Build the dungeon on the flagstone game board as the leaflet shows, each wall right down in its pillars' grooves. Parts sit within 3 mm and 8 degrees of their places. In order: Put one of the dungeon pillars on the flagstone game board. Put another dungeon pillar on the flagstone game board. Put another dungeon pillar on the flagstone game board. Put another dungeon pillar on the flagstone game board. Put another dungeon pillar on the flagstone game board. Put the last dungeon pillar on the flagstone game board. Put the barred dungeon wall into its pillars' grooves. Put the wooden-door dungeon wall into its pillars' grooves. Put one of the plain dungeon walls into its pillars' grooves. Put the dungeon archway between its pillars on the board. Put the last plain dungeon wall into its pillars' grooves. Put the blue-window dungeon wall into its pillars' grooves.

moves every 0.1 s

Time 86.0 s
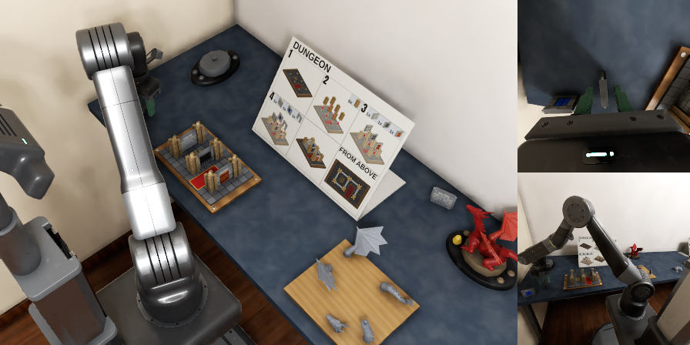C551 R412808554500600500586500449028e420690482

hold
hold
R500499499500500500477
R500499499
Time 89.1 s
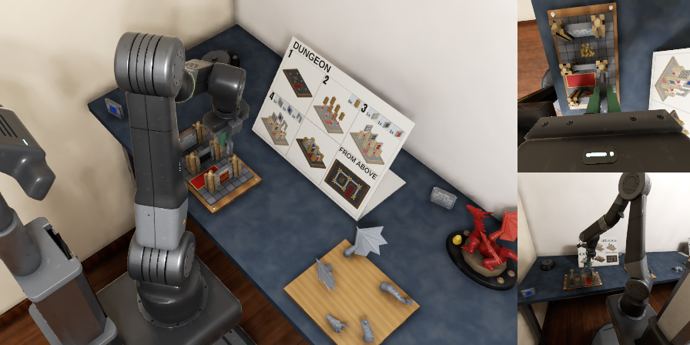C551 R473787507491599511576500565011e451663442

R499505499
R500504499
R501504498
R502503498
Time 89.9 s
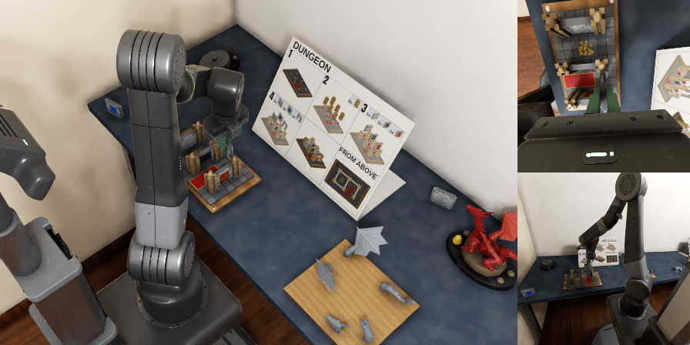C551 R473791507493599509576500565011e451664445

hold
hold
hold
R499504501496500496500
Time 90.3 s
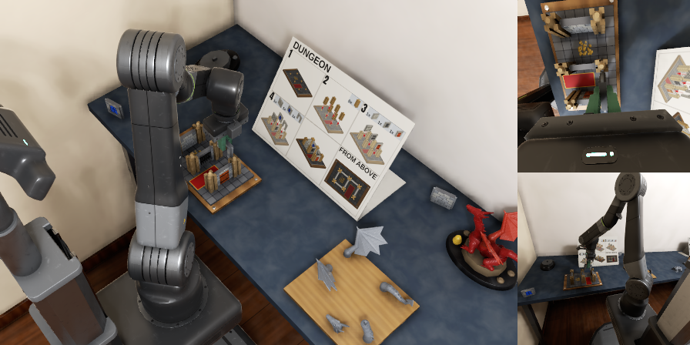C551 R473791507493599508576500565011e451664445

R498510502492500493500
R498517501494500495500
R499522499498500498500
R500522499
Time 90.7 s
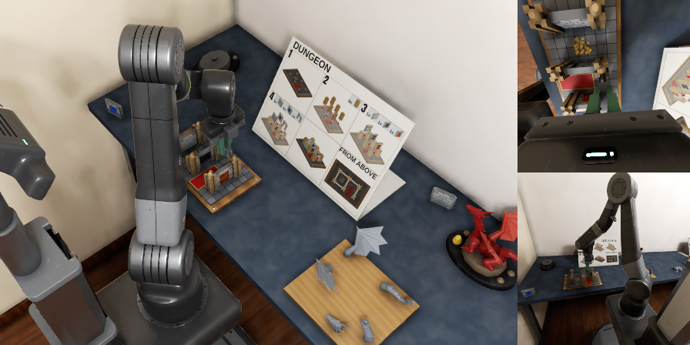C551 R472798507500600500576500565011e450667453

R500519500
R500514499
R500509499
R500504499
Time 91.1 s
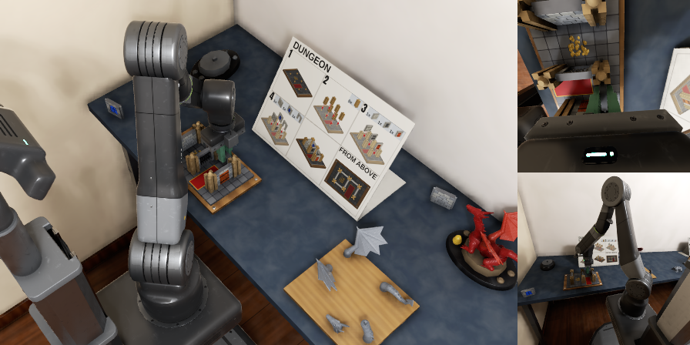C551 R472805507500600501576500565011e451670459

hold
hold
R500500499500500500529
hold
hold
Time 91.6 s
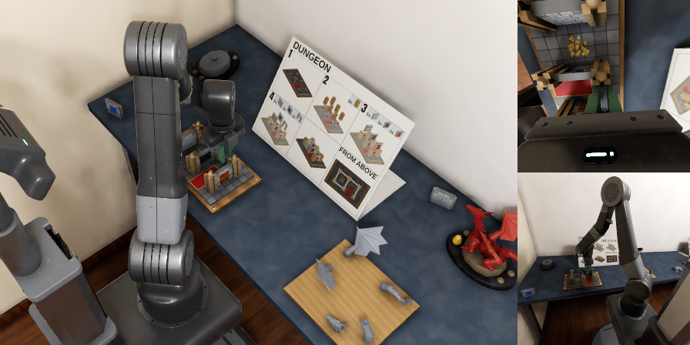C551 R472805507500600500576500565025e451670459

hold
hold
hold
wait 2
R501478498
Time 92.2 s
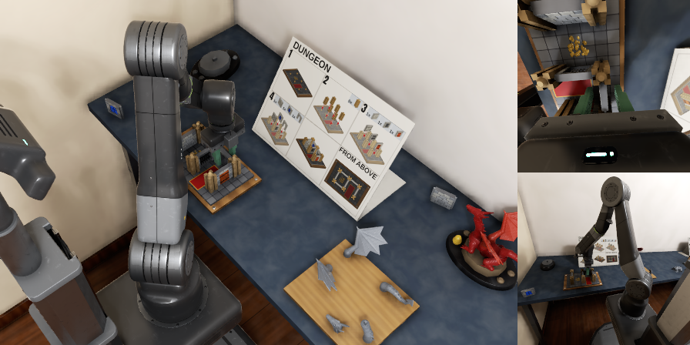C551 R472804507500600500576500565040e451670459

R504458495
R516455481501498500500
R530464468501497499500
R540475458500497499500
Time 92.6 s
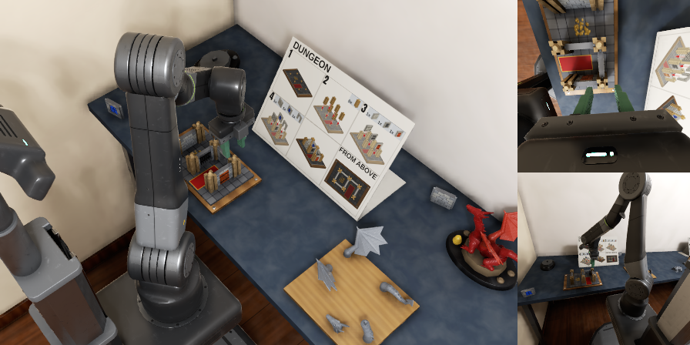C551 R481787498501600502574498567040e451663441

R545484453500496499500
R547489453500496499500
R549491454500497499500
R552493458500497499500
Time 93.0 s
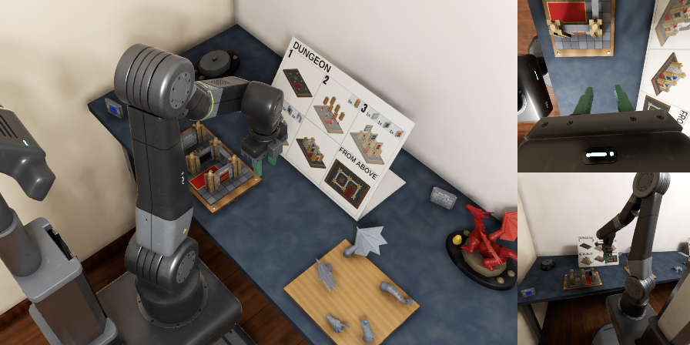C551 R502782479501600503570497571040e455660429

R555494461500496498500
R559495466500496498500
R561496471500497498500
R563498476500497498500
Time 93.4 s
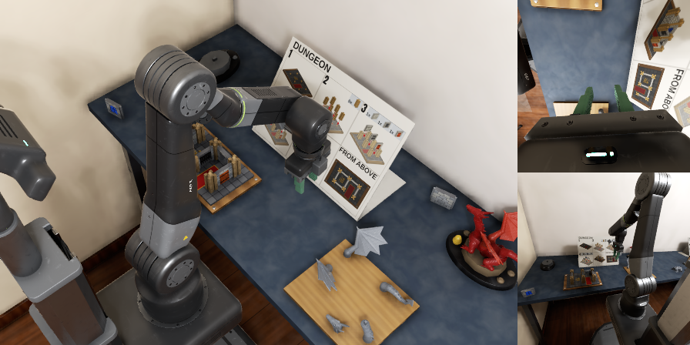C551 R527780465502600504567495574040e463661427

R565499481500496498500
R567501486500496499500
R567503492501497499500
R567504498501497498500
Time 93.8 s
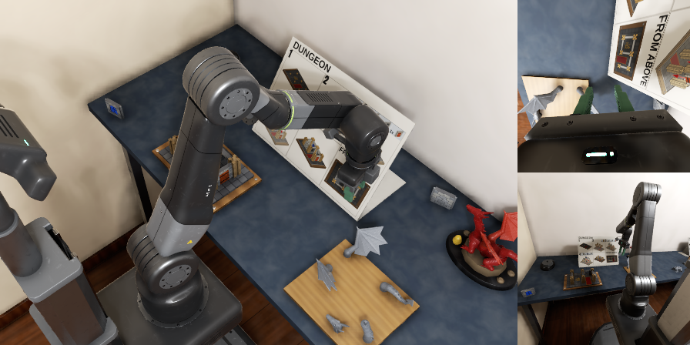C551 R556780460503600506563494578040e480666432

R567505502500496498500
R567507508500496498500
R566508513501497499500
R563508518501497499500
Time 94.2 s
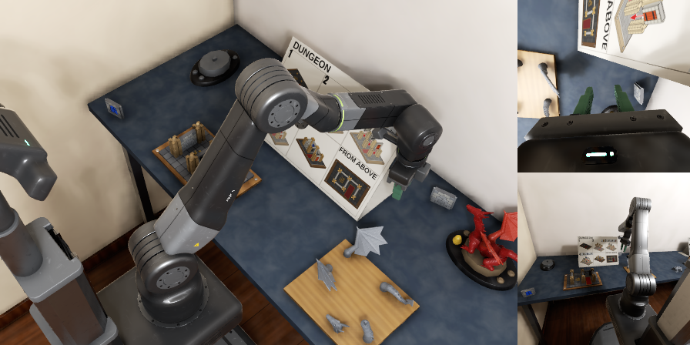C551 R585783465503600507558493581040e501678438

R562510521501497498500
R560512523501496498500
R556515522501496498500
R544520517
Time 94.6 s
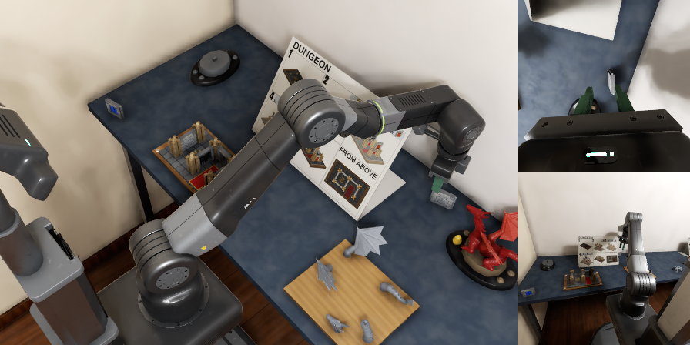C551 R610789474505600508554491584040e520697446

R529523512501498499500
R514516507
R504506503
hold
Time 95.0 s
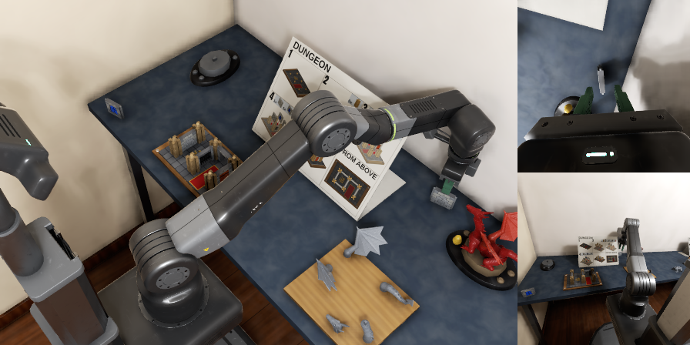C551 R615794476505599509552490585040e527707448

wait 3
R498499500
hold
R498499501
hold
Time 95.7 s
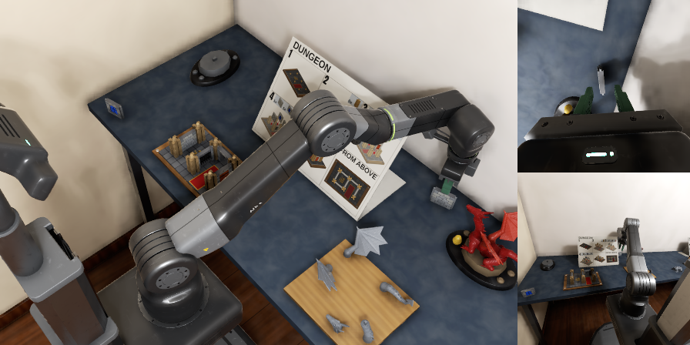C551 R615794477505599509552490585040e527707449

hold
hold
R499513500
R499527500500499499483
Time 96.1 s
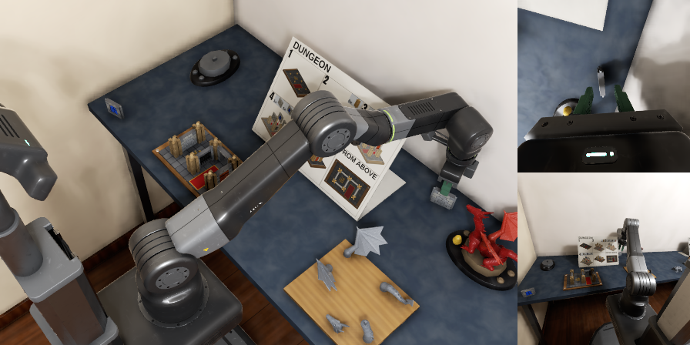C551 R615798477505599509552490585040e527708449

R499530500
R499521500
R498511500
hold
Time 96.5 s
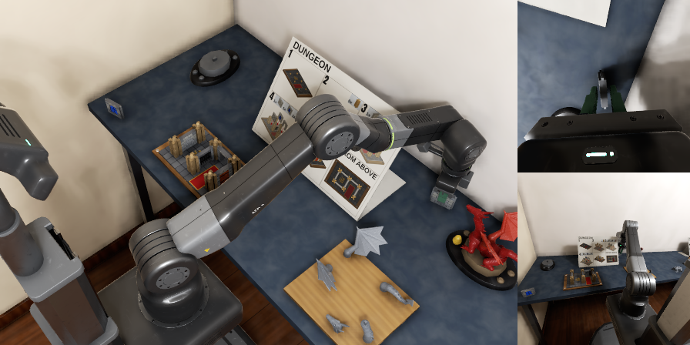C551 R615807477506599509552490585023e529711450

hold
R499499500500500500477
R499499500
hold
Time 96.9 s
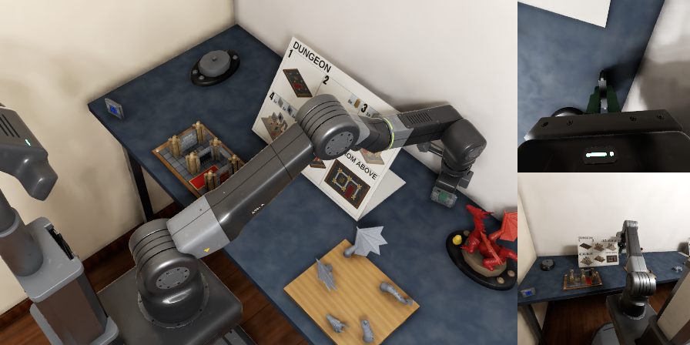C551 R615807477506599509552490585010e529711450

hold
hold
hold
R499479500
R497459499
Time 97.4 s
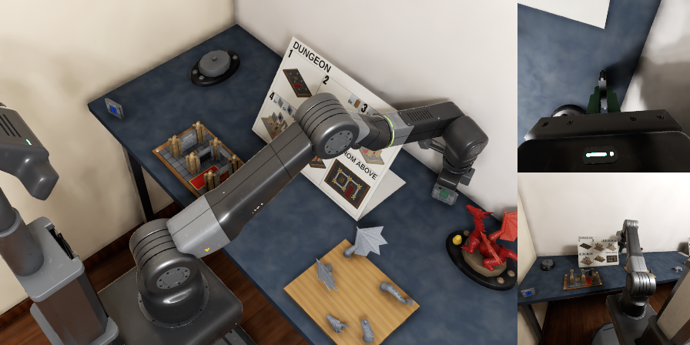C551 R615801477506599509552489585010e528710450

R489446496500502501500
R479446492500503502500
R464455487500503502500
R450468482500503502500
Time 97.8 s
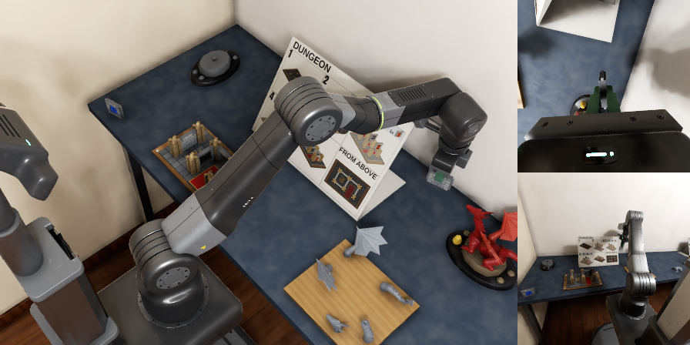C551 R604781472504600509555490583010e518695445

R443480480500503502500
R440487479500502502500
R438492481499502502500
R437493484499503502500
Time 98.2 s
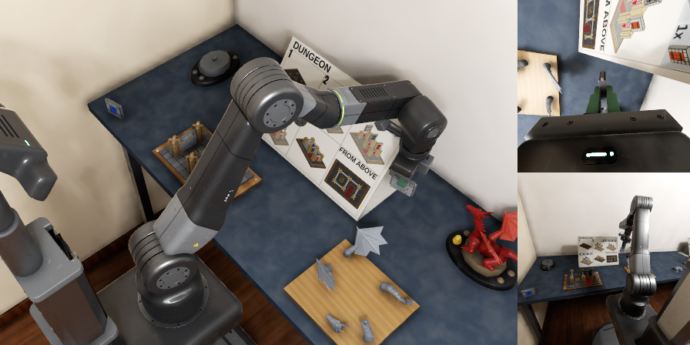C551 R578775464502600509559492581010e499676437

R436493488500503502500
R435494491500503502500
R435495494500503502500
R435495497500502503500
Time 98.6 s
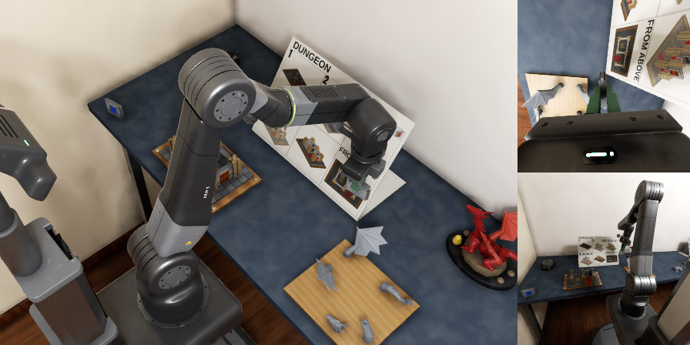C551 R550773460500600509562493578010e479665430

R435496501500502503500
R435498505500503502500
R436499509500503502500
R436499512500503502500
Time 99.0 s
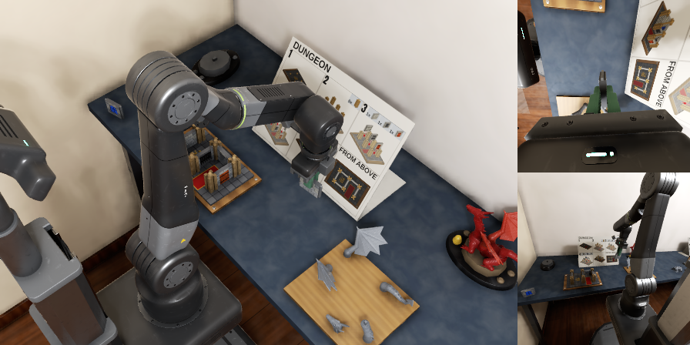C551 R523772463498600509566495575010e460660422

R437500516500503502500
R438502519500502503500
R440503523501502503500
R441504526501503502500
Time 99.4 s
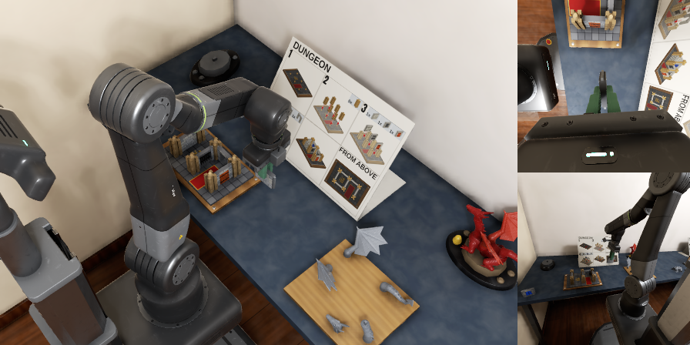C551 R496773471496600509569496572010e448658414

R442504529501503502500
R444505533501503503500
R446506536501503503500
R448507539501502503500
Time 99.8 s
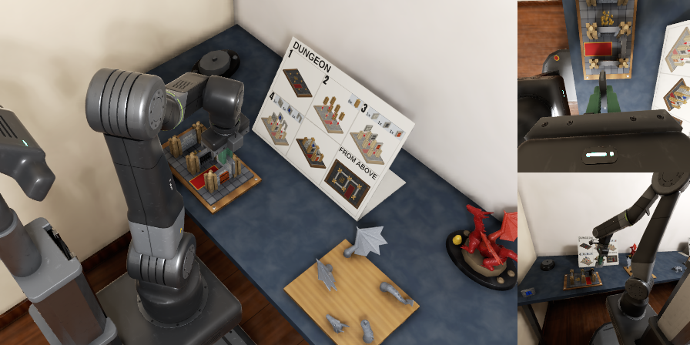C551 R472776485495599509572497569010e446658414

R449508542501502503500
R451509543501503503500
R455509541501503502500
R461511536501502502500
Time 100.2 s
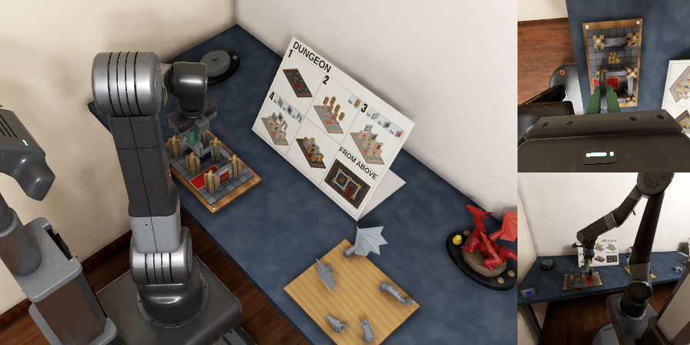C551 R452780502493599510575499566010e445659426

R470514528501502502500
R479516520
R489510511
R497503504
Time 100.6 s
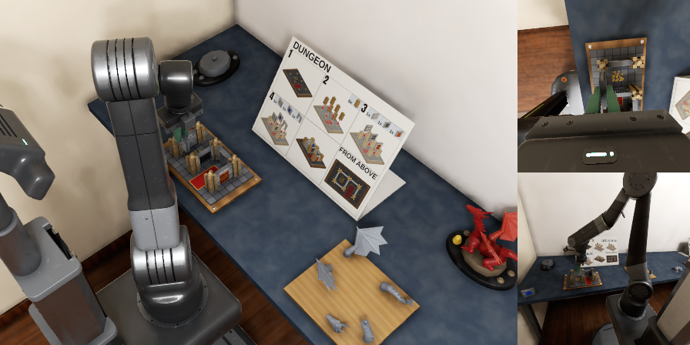C551 R444785509491599511576500565010e442661437

hold
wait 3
R501500499
R502500498
hold
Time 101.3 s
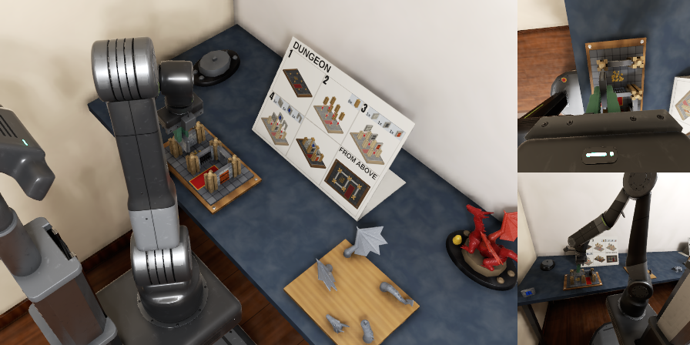C551 R445785509491599511576500565010e442661437

hold
R500499500
hold
R500501500500500501500
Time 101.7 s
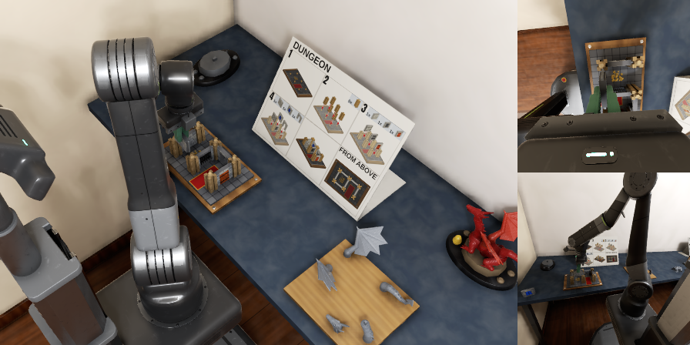C551 R445785509491599511576500565010e442661437

R499503500
R500505500
R500505499
R501504498
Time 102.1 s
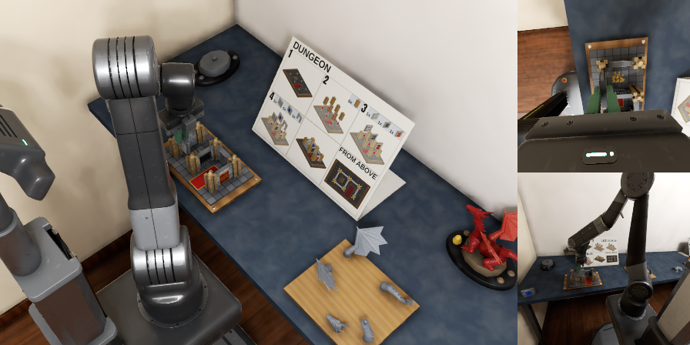C551 R445787509490599511576500565010e442662439

R502503497
R501504498498500499500
R500504500497500498500
R500503501498500498500
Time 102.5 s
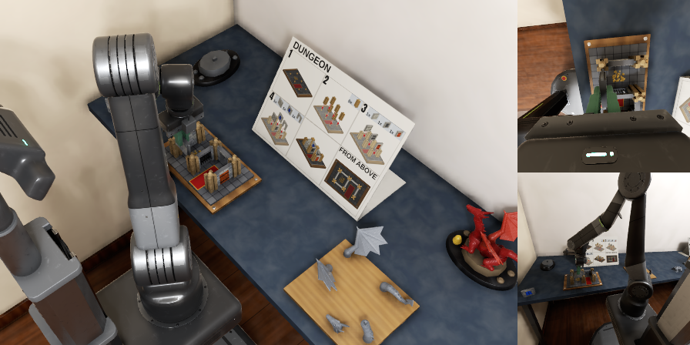C551 R445789509492599508576501565010e441663441

hold
hold
R499504500496500496500
R498510502492500493500
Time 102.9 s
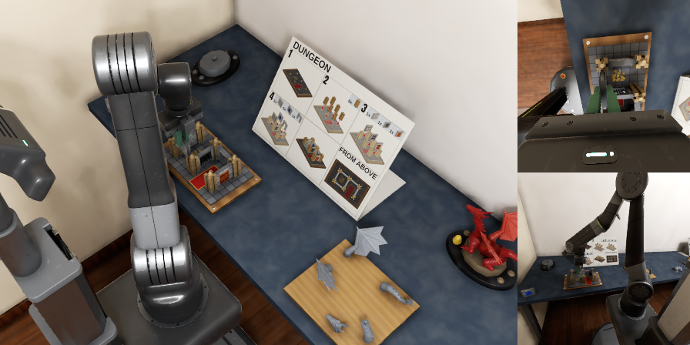C551 R445790509497600504576500565010e440663443

R498517502493500495500
R499522500
R500522499
R501519499
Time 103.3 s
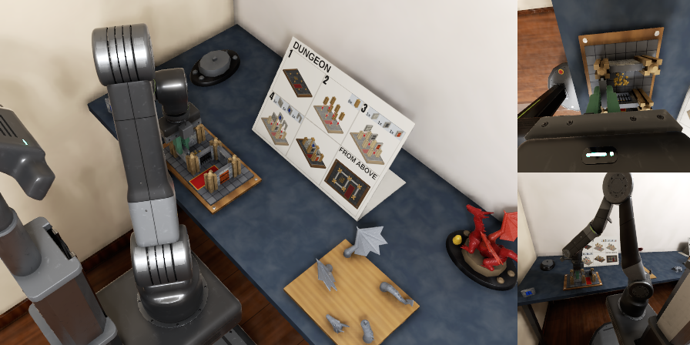C551 R444800510500600499576501565010e438667453

R501514499
R501509499
R500504499
hold
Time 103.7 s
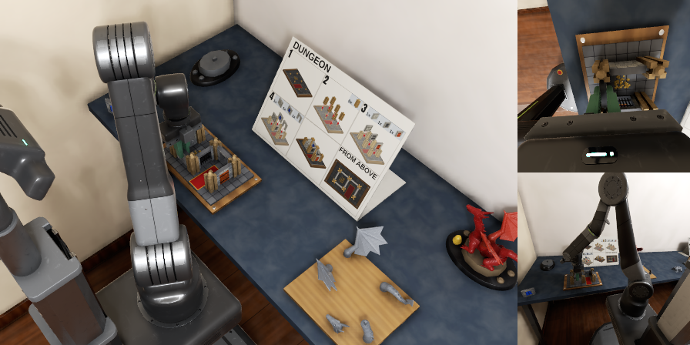C551 R444803510500600499576501565010e437669456

hold
R500500499500500500530
hold
hold
hold
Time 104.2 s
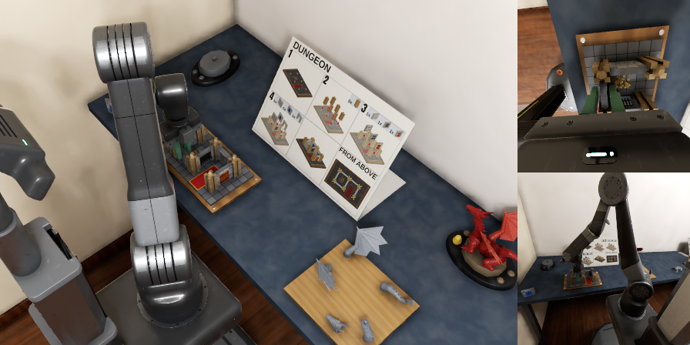C551 R444803510500600499576500565031e437669456

hold
hold
R501499499
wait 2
R500480499
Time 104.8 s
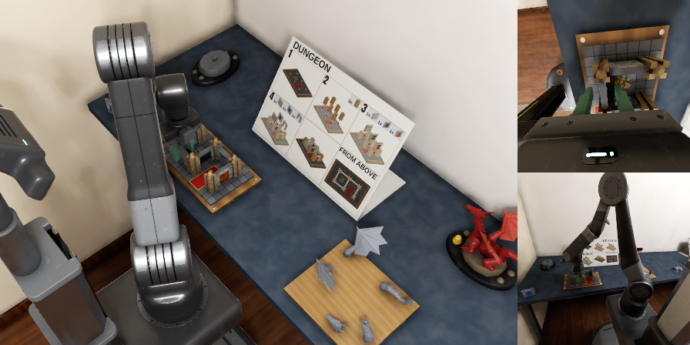C551 R444802510500600499576501565040e437669456

R496462502
R481463516501497500500
R465476531500494500500
R455488540500494500500
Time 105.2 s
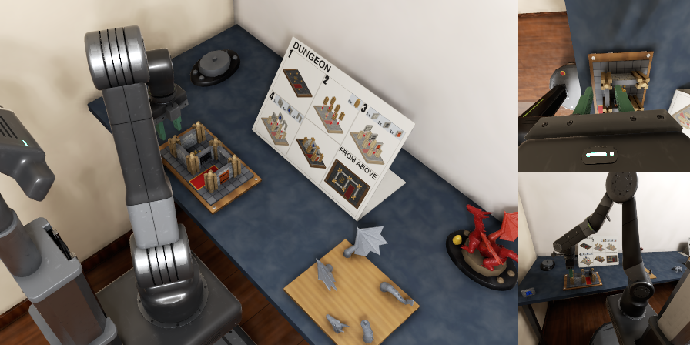C551 R434788519500600500572500569040e435666450

R453496542500494500500
R453499542500494501500
R453500542500494501500
R452500542501494501500
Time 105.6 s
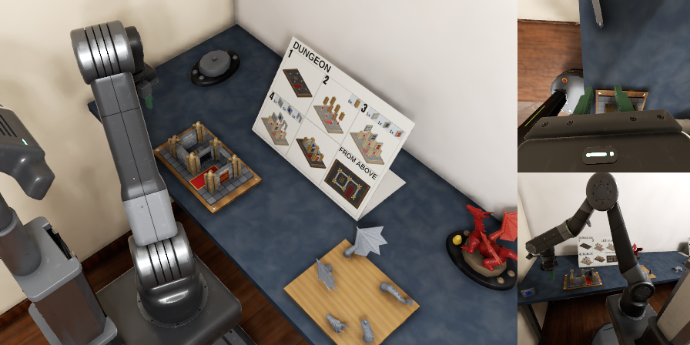C551 R413788537500600499566501575040e425673462

R452500542501493500500
R454501541501494500500
R457505538501494501500
R467513530500495501500
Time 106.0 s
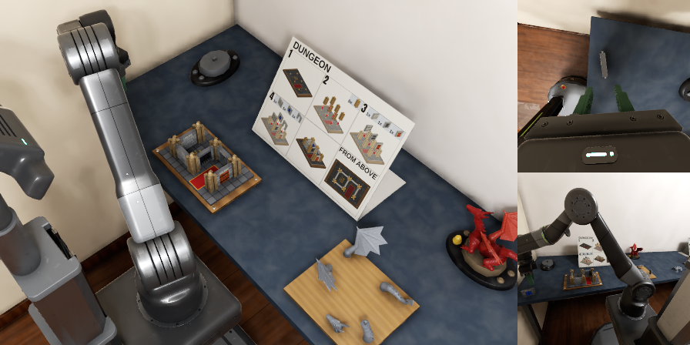C551 R393790554500600500558500581040e414685474

R477518520500496501500
R489513510
hold
R500499499501500500500
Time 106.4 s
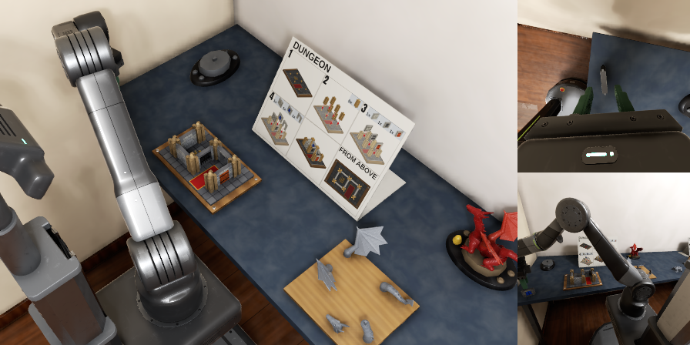C551 R389794558500600500556501583040e410691480

hold
hold
R500517500
R500533500500500500483
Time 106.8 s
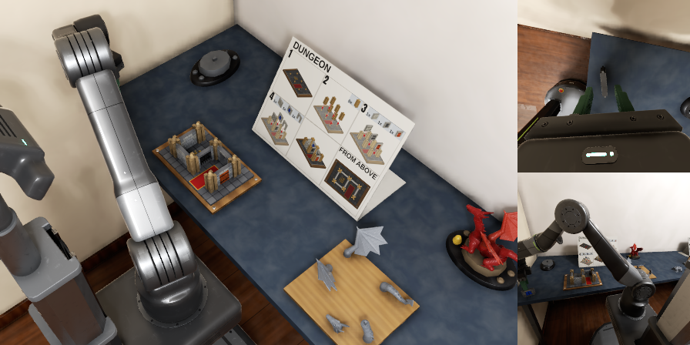C551 R388799559500600500556500583040e410692480

R500535500
R500526499
R501514499
hold
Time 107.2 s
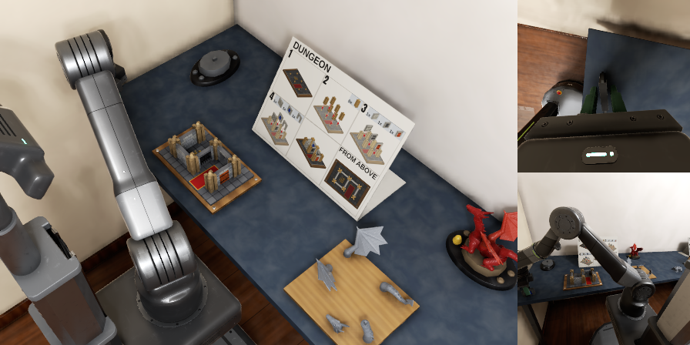C551 R388809559500600500556500583023e407698484

hold
R500499499500500500477
R500499499
hold
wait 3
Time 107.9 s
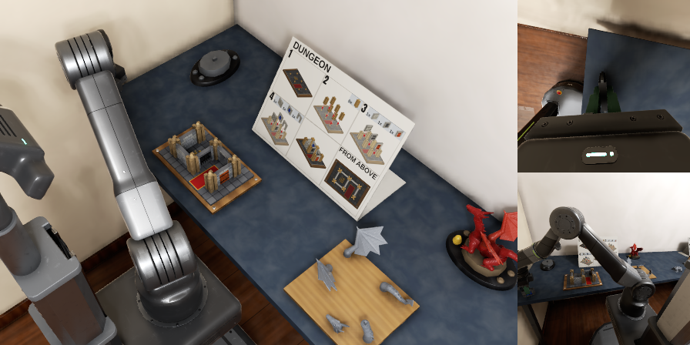C551 R388809559500600500556500583011e407698484

R501479499501501500500
R503457498501502501500
R511445493501503502500
R523448488501504502500
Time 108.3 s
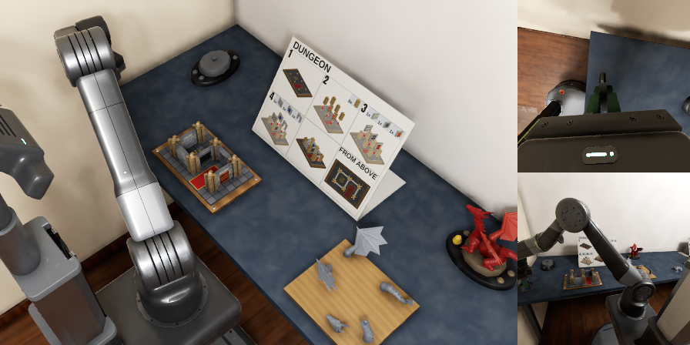C551 R390794558499600501558500581011e411690478

R539462480501505502500
R551479473501505502500
R557491470502505502500
R558497470502505502500
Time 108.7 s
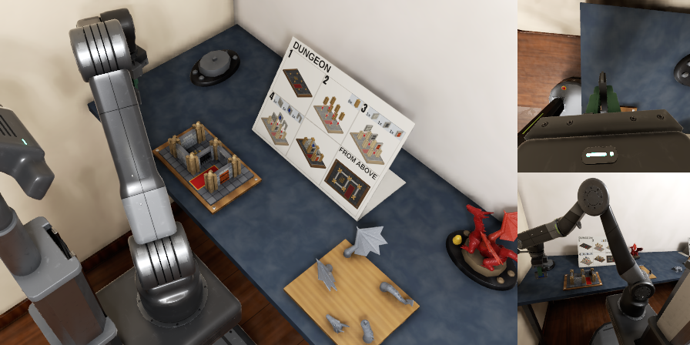C551 R410783547495600504564500577011e424676466

R558499469501506501500
R558500469501506501500
R558499469502505501500
R557499470502505502500
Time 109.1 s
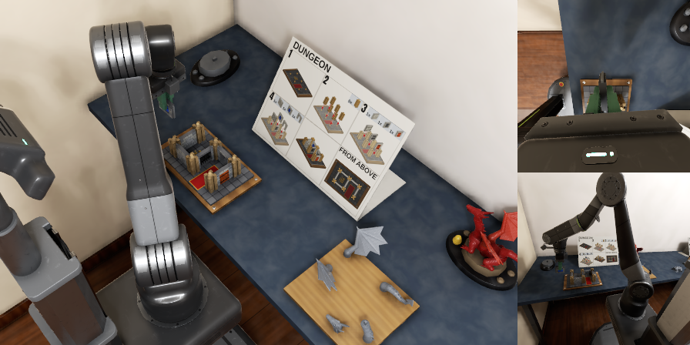C551 R436783534493599507570500571011e437669456

R554501471502505502500
R549504474502504501500
R538508480501504500500
R527511486501503500500
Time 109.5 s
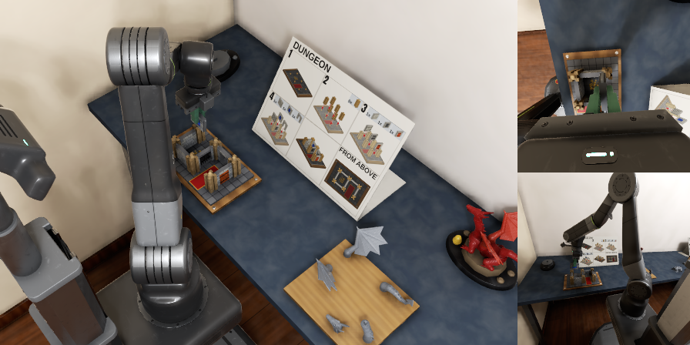C551 R456785524491599510575500566011e445666450

R514508492
hold
hold
hold
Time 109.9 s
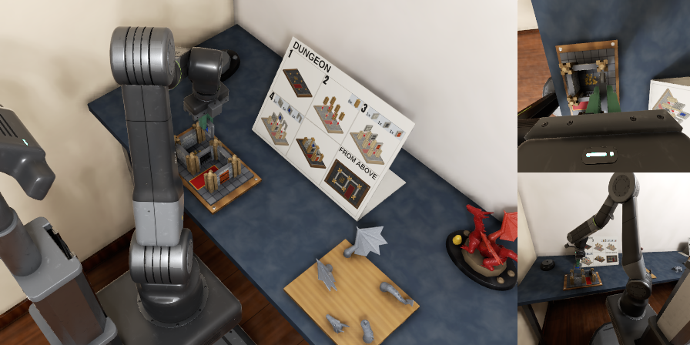C551 R460787522491599511576500565011e447666450

R500500499
R500502500
R499503500
R499504500
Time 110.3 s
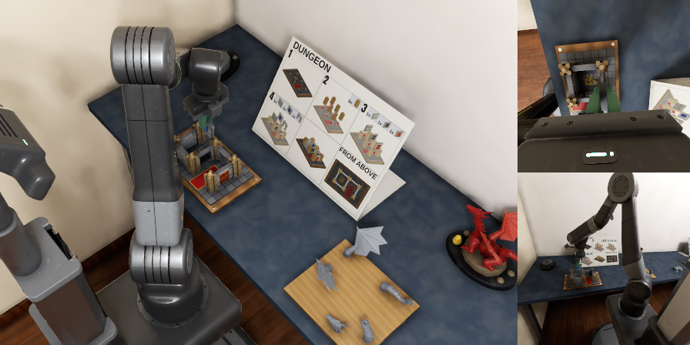C551 R460788522491599511576500565011e447666451

R500505499
R501504498
R502503497
R501503498498500499500
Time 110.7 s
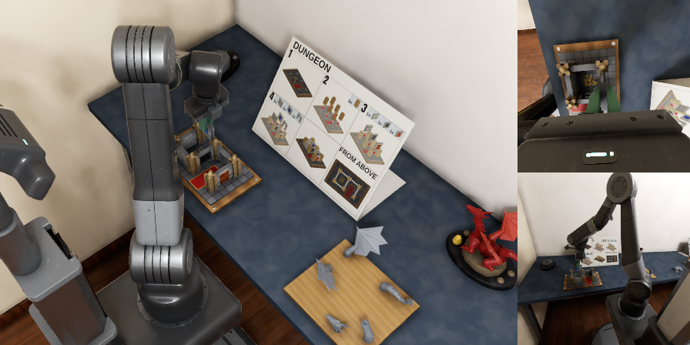C551 R460790522491599511576500565011e447666452

R500504499497500498500
R500502500498500498500
hold
R500499499
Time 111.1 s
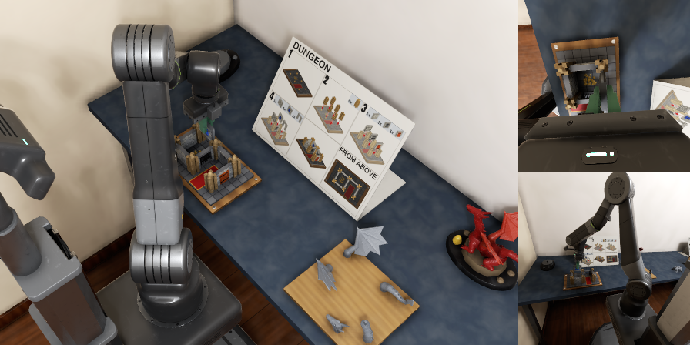C551 R460791522493599508576500565011e446667454

hold
hold
hold
R499505500496500496500
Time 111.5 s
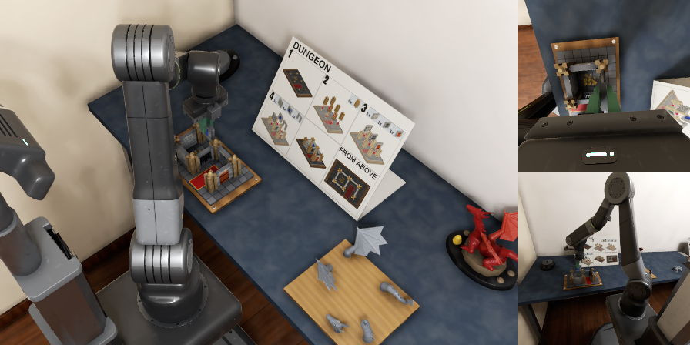C551 R460791522494600507576500565011e446667454

R498510501492501493500
R499517501494500495500
R500522500498500498500
R501522499
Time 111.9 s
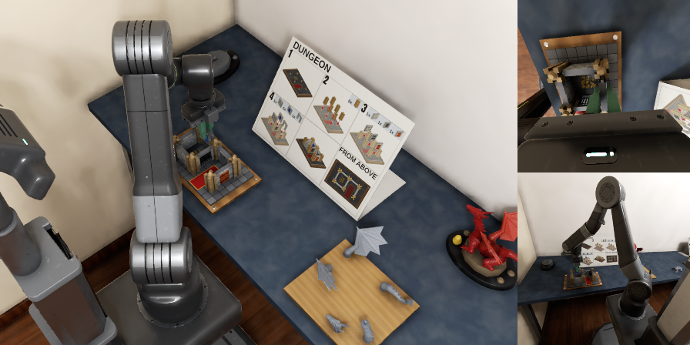C551 R459800523500600500576500565011e444671462

R500519499
R500514499
R500509499
hold
